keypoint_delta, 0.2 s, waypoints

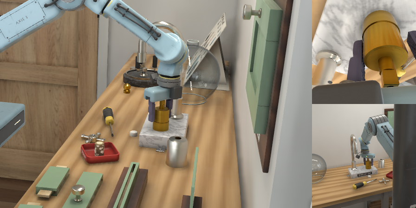R 62 492 1395, 0 100 1, -77 1 -64, 53. Base. Camera 1415, 2 32 95, 100 -6 0

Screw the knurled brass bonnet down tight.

R496500505483500514515500486 B500500500
